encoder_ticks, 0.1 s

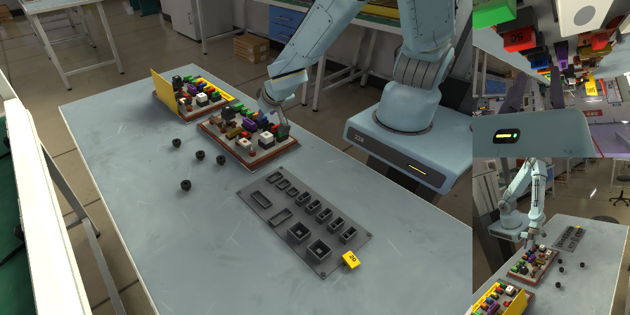R joints -12 38 -44 130 -24 9 87, 416 -240 75, 1 -51 -86, 100 1 0, 40. Torso joints 491. Base. Camera 871 320 533, -41 -64 -65, -81 58 -6
1906,2485,1550,3530,1775,2150,3038,40,491,0,0,2048

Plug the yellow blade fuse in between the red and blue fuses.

1869,2445,1555,3519,1772,2229,3021,40,491,0,0,2048
